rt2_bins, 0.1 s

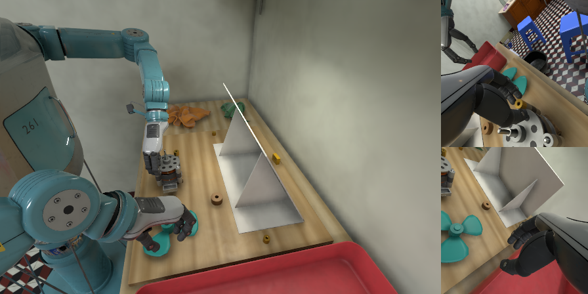R 429 -308 166, 0 0 -100, 92 39 0, 32, tips 15 23 124, 24 70 125, 6 70 126. L 391 -32 112, 1 1 -100, 12 99 1, 21, tips 16 -29 124, 23 -65 125, 6 -64 125. Base. Camera 482 -544 547, 16 79 -60, 98 -20 1

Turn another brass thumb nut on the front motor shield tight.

0 128 128 128 128 128 128 171 128 128 128 128 128 128 128 128 128 127 128 128 127 128 152 201 128 128 128 128 128 128 128 128 128 128 128 128
